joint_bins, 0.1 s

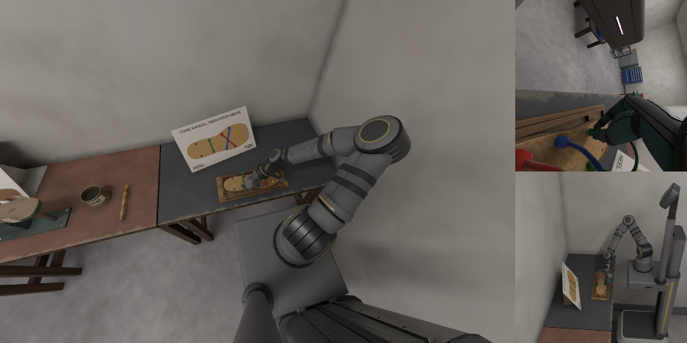R joints 64 53 57 135 4 23 -148, 343 106 54, 40 24 -89, -50 87 0, 0, tips 9 37 104, 13 47 106, 6 37 58. Torso joints 565. Base. Camera 3 141 741, 50 -12 -86, -24 -97 0

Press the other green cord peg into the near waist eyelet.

128 128 128 128 128 128 128 0 128 128 128 128 128 128 128 128 128 128 128 128 128
